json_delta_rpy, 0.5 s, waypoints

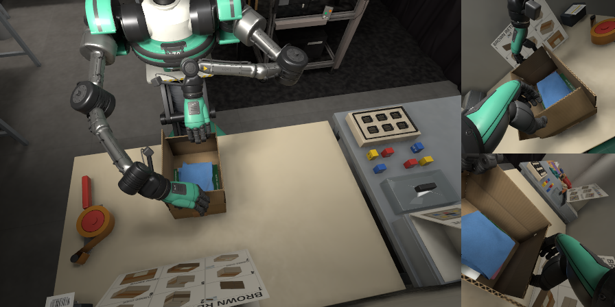R 642 -12 960, 14 0 -99, 2 100 0, 46, tips 15 16 124, 21 77 125, 4 77 125, -12 78 121, -28 79 109. L 407 29 997, -5 0 -100, -100 4 5, 30, tips 15 -24 124, 21 -69 126, 4 -70 125, -13 -70 121, -27 -72 109. Base. Camera 924 59 1711, -50 9 -86, 17 98 0

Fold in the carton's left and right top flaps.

{"right": {"position": {"x": -0.1, "y": 0.1, "z": -0.3}, "rotation": {"roll": -0.1, "pitch": -0.1, "yaw": 0.1}, "thumb": {"thumb_x": 0.2, "thumb_y": -0.1, "thumb_z": 0.0}, "index": {"index_x": 1.0, "index_y": -1.0, "index_z": 1.0}, "middle": {"middle_x": 0.0, "middle_y": 0.2, "middle_z": 0.0}, "ring": {"ring_x": 0.0, "ring_y": 0.4, "ring_z": 0.0}, "little": {"little_x": -0.2, "little_y": 0.3, "little_z": 0.0}}, "left": {"position": {"x": -6.2, "y": -0.1, "z": -44.2}, "rotation": {"roll": 0.2, "pitch": 3.1, "yaw": 0.0}, "thumb": {"thumb_x": 0.2, "thumb_y": -0.4, "thumb_z": 0.3}, "ring": {"ring_x": 0.0, "ring_y": 0.4, "ring_z": 0.0}}, "base": {"forward": 0.1, "left": -0.1, "turn_left": 0.0}}
